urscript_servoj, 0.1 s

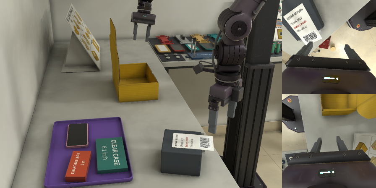R joints 46 76 -85 116 -41 -15 22, 354 -254 160, 15 27 -95, 98 4 17, 49. L joints 7 96 -66 102 -31 -4 48, 225 513 118, 0 0 -100, -73 -69 0, 109. Torso joints 931. Base. Camera 580 1328 594, -13 -90 -42, -99 14 0
servoj([0.7988, 1.3341, -1.4864, 2.0180, -0.7233, -0.2590, 0.3875]) # right
rq_move(140) # right
servoj([0.1252, 1.6824, -1.1541, 1.7729, -0.5369, -0.0659, 0.8462]) # left
rq_move(3) # left
set_torso([0.931])
set_base([0.000, 0.000, 0.0000])

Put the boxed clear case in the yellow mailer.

servoj([0.7986, 1.3339, -1.4865, 2.0201, -0.7236, -0.2615, 0.3889]) # right
servoj([0.1245, 1.6821, -1.1551, 1.7708, -0.5345, -0.0639, 0.8449]) # left
set_base([-0.001, 0.004, -0.0112])
